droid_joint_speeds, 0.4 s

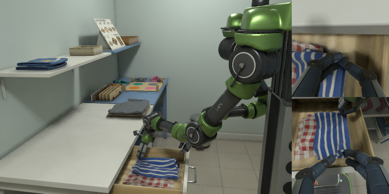R joints -23 -44 137 26 -51 90, 320 -126 820, 61 -8 -79, -2 -100 9, 20, tips 0 -19 145, 12 18 146, -12 18 146. L joints -43 29 59 10 -59 121, 556 -173 736, 33 25 -91, -1 -96 -26, 0, tips 0 4 144, 12 -3 146, -12 -5 145. Torso joints 578. Base. Camera 267 1079 1451, 19 -94 -28, -98 -19 -3

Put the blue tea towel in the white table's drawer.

[0.00, 0.00, 0.00, 0.00, 0.00, 0.00, 0.84, 0.000, 0.000, 0.000, 0.000, 0.000, 0.000, 0.000, 0.000, 0.000, 0.03, -0.06, 0.11, 0.13, 0.06, -0.05, 1.00, 0.000, 0.000, 0.000, 0.000, 0.000, 0.000, 0.000, 0.000, 0.000, 0.000, 0.000, 0.000, 0.000]
